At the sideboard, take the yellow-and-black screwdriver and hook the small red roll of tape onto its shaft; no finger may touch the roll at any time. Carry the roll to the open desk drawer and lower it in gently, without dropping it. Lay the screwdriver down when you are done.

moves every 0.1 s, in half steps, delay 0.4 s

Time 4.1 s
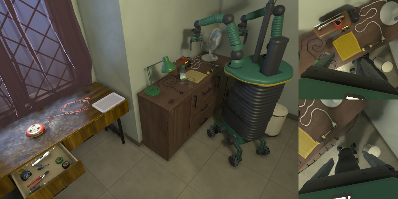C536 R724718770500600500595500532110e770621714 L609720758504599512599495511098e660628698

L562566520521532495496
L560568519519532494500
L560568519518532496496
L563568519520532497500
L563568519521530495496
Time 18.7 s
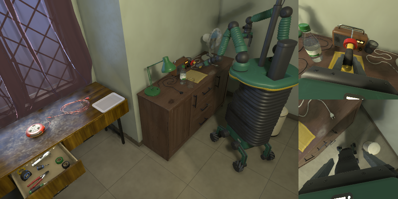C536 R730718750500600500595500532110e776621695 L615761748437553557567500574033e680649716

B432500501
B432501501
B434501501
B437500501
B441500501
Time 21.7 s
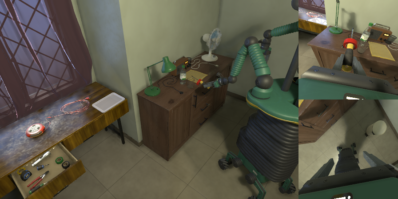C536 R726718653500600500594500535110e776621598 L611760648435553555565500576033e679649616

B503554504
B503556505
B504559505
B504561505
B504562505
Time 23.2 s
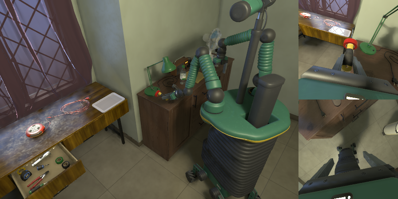C536 R625718620500600500592500540110e680621569 L511760609432553551560500580032e583649581

B504574506
B505574506
B505575506
B504575506
B504574506
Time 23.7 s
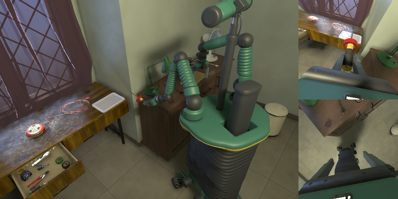C536 R585718605500600500591500542110e641621555 L471760591431553549559500581032e543649565

B504573505
B504573505
B504572506
B504571506
B504570506
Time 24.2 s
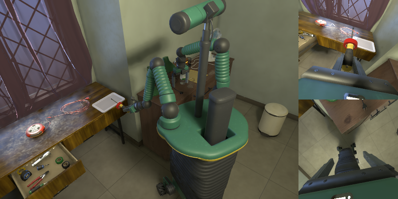C536 R543718589500600500590500544110e601621541 L430761573430553548557500582032e503649548

B504569506
B504568505
B504566505
B504565505
B504563505
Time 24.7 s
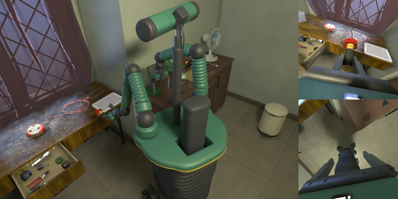C536 R505718572500600500589500546110e563621525 L391761553429553546555500584032e465649531

B504561505
B504559505
B503557505
B503555504
B503553504
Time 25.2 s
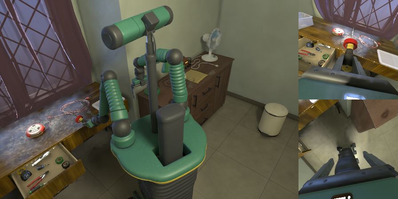C536 R469718557500600500588500548110e528621511 L356761536428553545553500585032e431649514

B503550504
B503547504
B503545504
B502543503
B502540503
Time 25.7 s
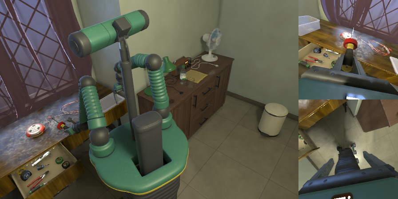C536 R440718543500600500587500550110e499621497 L327761520428553544552500586032e401649499

B502536503
B502533503
B502531502
B502528502
B502524502
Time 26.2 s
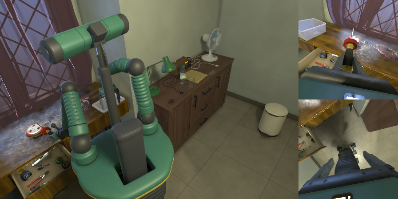C536 R417718531500600500586500551110e476621487 L305761507427553543551500586032e378649487

B501521502
B501518502
B501514501
B501511501
B500508501
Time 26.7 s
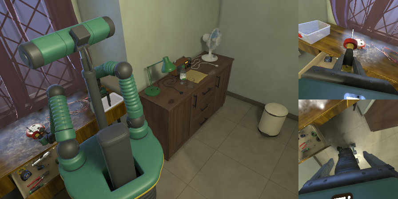C536 R402718524501600500586500552110e461621479 L290761499427553542550500587032e363649479

B500505500
hold
hold
L506506497500502500500
L511522492497504496500
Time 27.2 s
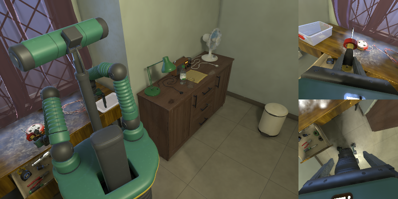C536 R396718521500600500585500552110e454621476 L284761495426553542549500587032e357649475

L515546485497508494500
L521568479493510492500
L525586475492514489500
L530598471491516488500
L533602470490516485500
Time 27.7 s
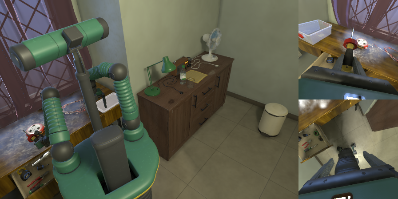C536 R396718521500600500585500552110e454621476 L286764494428555543551500586032e355651476

L533600470490516485500
L530590471491514488500
L527576476493512492500
L519552483495508493500e488552505
L513530489496506495500
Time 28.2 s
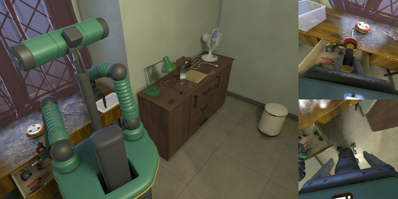C536 R396718521500600500585500552110e454621476 L292790487441566547563501578032e343670482

L508512493
L504500497500500500500
hold
hold
L503502499500500500500
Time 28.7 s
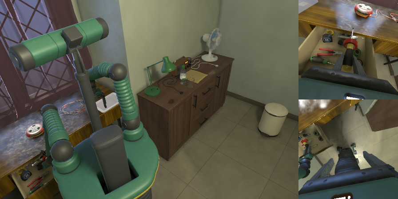C536 R396718521500600500585500552110e454621476 L297806483450573547569500572032e338686484

L504512500
L509528500498500499500
L512538502
L514546503497500496500
L512548502497500496500
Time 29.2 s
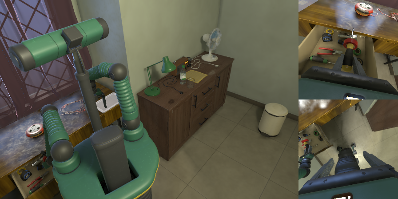C536 R396718521500600500585500552110e454621476 L297807482451573547569500572032e337687484

L513546501496500495500
L513542501496500495500
L510534499494500494500
L506528497492500493500
L506524497491500491500
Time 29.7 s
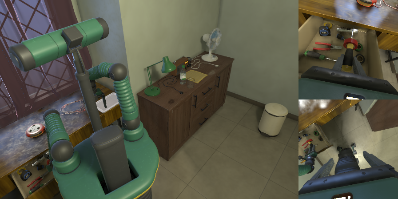C536 R396718521500600500585500552110e454621476 L300820483453575545569500572032e337696485

L507520495491500491500
L506514497491500491500
L505510496491500491500
L504508497491500491500
L502506496491500491500
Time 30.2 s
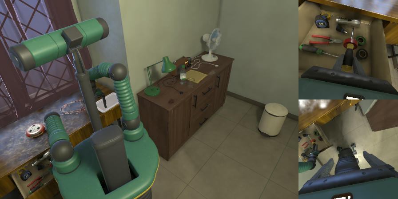C536 R396718521500600500585500552110e454621476 L302829483458582540569500572032e337701485

L504504497491500491500
L503504499491500491500
L503502499491500491500
L504500497491500491500
L504496497490500490500
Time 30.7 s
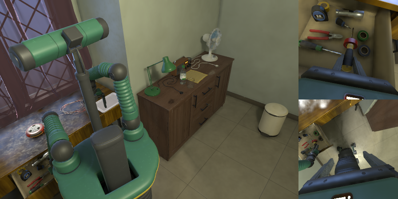C536 R396718521500600500585500552110e454621476 L303833482466588533569500572032e335699484

L505490496488500489500
L505484496487500486500
L505482496486500483500
L505480496486500483500
L505476496485500485500
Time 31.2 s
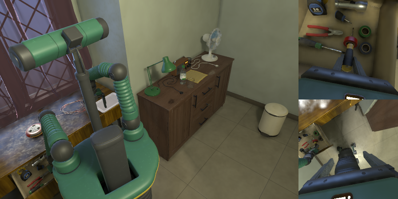C536 R396718521500600500585500552110e454621476 L303834482475594524569500572032e332695482

L505474496484500484500
L505472496485500482500
L504472497485500482500
L504474497485500485500
L504474497485500485500
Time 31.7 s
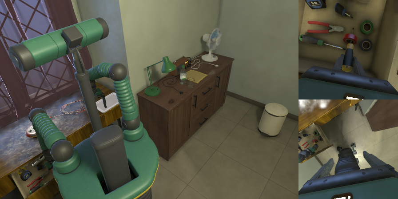C536 R396718521500600500585500552110e454621476 L304829481489599511569500572032e325685474

L504472497487500486500
L504468497491500488500
L505464498491500491500
L506460497494500494500e492482477
L507456495497500496500e495474479
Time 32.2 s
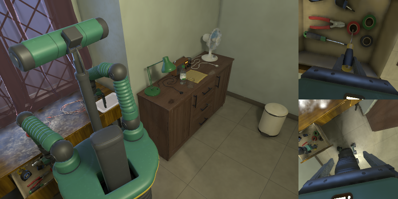C536 R396718521500600500585500552110e454621476 L305823480504600496569500572032e315681462

L507452495
L507454495
L507464495
L506474497
hold
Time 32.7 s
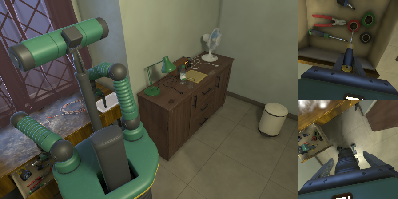C536 R396718521500600500585500552110e454621476 L305813479510599491569500572032e312676455

hold
hold
hold
L500486500503500504500
L497476501507500508500
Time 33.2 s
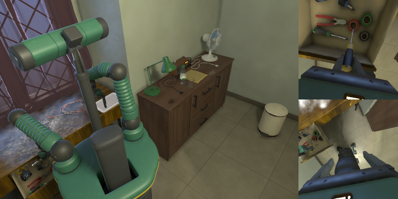C536 R396718521500600500585500552110e454621476 L306807479510599490569500572032e314669453

L492460502513500514500
L489446503515500518500
L487434507519500520500
L482434508520500522500
L470444513520500522500
L461458522520500522500
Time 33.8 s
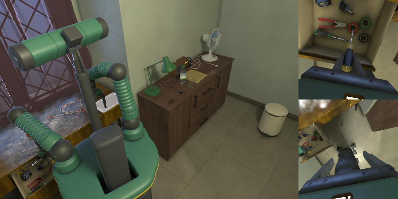C536 R396718521500600500585500552110e454621476 L305803479505600496569500572032e317663453

L443478533517500519500
L427498542516500516500
L413512546515500515500
L409518548514500517500
L408518550515500518500
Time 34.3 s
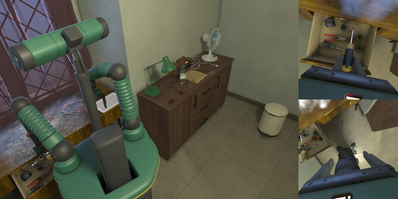C536 R396718521500600500585500552110e454621476 L298788482485598514569500572032e328648453

L408518552515500518500
L408520552514500517500
L408520552515498515500
L409522553515498515500
L415524551515500515500
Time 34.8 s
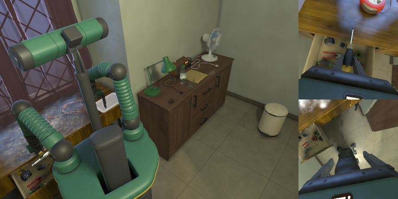C536 R396718521500600500585500552110e454621476 L275792495472592527569500572032e322658456

L428530545511500513500
L442536539508500511500
L462536527505500507500
L480532519504500505500
L493524508
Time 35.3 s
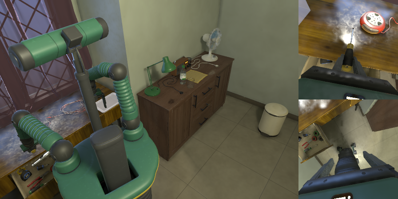C536 R396718521500600500585500552110e454621476 L251799509461584538569500572032e313676457

L501518503
L503510499
L503504499
hold
hold
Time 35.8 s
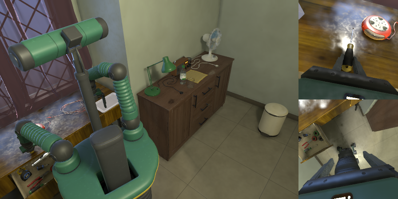C536 R396718521500600500585500552110e454621476 L241808516457580541569500572032e310693458

hold
hold
hold
L503494499
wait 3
L503494499500500500528
hold
hold
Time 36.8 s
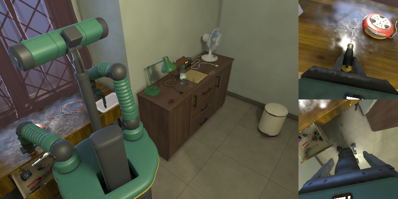C536 R396718521500600500585500552110e454621476 L241810517456580541569500572032e310695458

hold
hold
hold
L504492497500500500504
L507484495
L512470491502500501509
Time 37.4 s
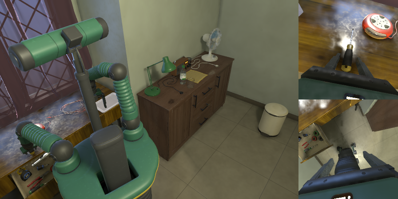C536 R396718521500600500585500552110e454621476 L241810517457580541569500572060e310695458

L518454485
L525438480500500500509
L532428474e522422505
L536422467498500499509
L541420463
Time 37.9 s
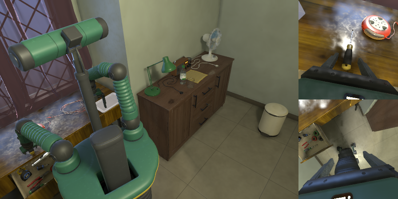C536 R396718521500600500585500552110e454621476 L242806515456580542569500572073e311691458

L545420461500500500509
L544424462
L535436469498500499510
L525456480
L516476488
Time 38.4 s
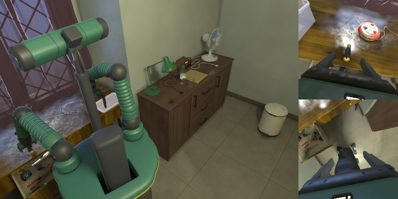C536 R396718521500600500585500552110e454621476 L251787507456580542569500573098e317669458

L507490495
hold
hold
L503496499
hold
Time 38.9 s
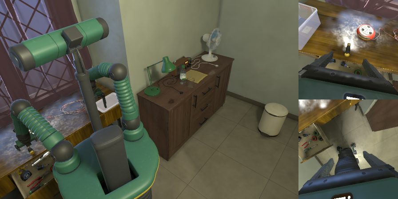C536 R396718521500600500585500552110e454621476 L257775501456580541569500573110e324654454

hold
hold
hold
hold
hold
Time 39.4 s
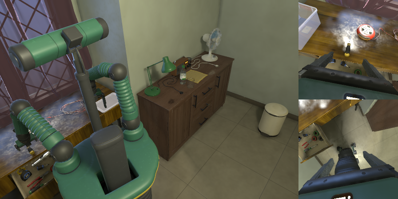C536 R396718521500600500585500552110e454621476 L257775501457580541569500573110e324654454

hold
hold
hold
hold
hold
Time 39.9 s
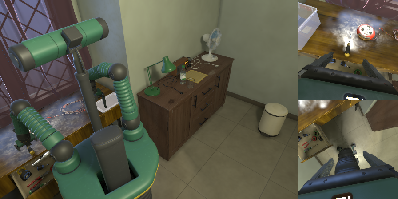C536 R396718521500600500585500552110e454621476 L257775501457580541569500573110e324654454

done
